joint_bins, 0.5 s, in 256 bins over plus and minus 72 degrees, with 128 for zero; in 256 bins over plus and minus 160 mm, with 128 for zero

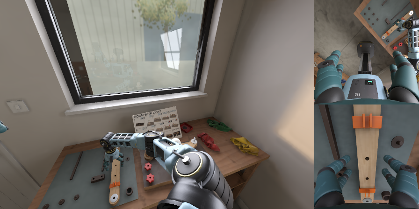R joints 54 39 -63 55 -114 76 -33, 555 -358 851, 0 0 -100, -71 -70 0, 73, tips 19 -44 131, 19 46 131, -19 46 131, -19 -45 131. L joints 139 -9 -109 36 -39 115 -42, 447 -22 1402, 0 0 -100, 0 -100 0, 112, tips 19 66 131, 19 -66 131, -19 -66 131, -19 66 131. Torso joints 794. Base. Camera 96 -84 1525, 41 -80 -44, -89 -46 0

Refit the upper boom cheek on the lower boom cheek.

127 124 127 121 127 123 125 132 128 135 128 128 123 128 128 123 128 128 134 128 128 128 128 128 128 128 128 255 128 128 128 128 128 128 128 128 128 128 128 128 128 128 128 128
